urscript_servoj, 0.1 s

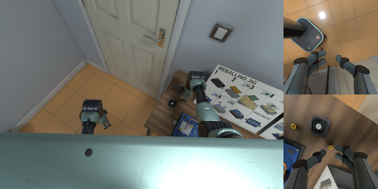R joints 18 4 60 3 -78 -2, 499 -270 56, 0 0 -100, 100 0 0, 22, tips 0 -20 145, 12 19 146, -12 19 147. L joints -18 -3 104 -4 -88 -141, 307 231 82, -3 3 -100, 77 64 -1, 24, tips 0 21 145, 12 -20 147, -12 -20 146. Torso joints 932. Base. Camera 115 1 872, 43 1 -90, 3 -100 0
servoj([0.3108, 0.0617, 1.0502, 0.0553, -1.3637, -0.0274]) # right
rq_move(210) # right
set_thumb([0.000, -0.020, 0.145]) # right
set_index([0.012, 0.019, 0.146]) # right
set_middle([-0.012, 0.019, 0.147]) # right
servoj([-0.3133, -0.0463, 1.8182, -0.0705, -1.5362, -2.4522]) # left
rq_move(207) # left
set_thumb([0.000, 0.021, 0.145]) # left
set_index([0.012, -0.020, 0.147]) # left
set_middle([-0.012, -0.020, 0.146]) # left
set_torso([0.932])
set_base([0.000, 0.000, 0.0000])

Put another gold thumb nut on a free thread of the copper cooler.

servoj([0.3180, 0.0621, 1.0180, 0.0560, -1.3397, -0.0383]) # right
set_middle([-0.012, 0.018, 0.147]) # right
set_middle([-0.012, -0.020, 0.147]) # left
set_base([0.000, 0.000, -0.0001])
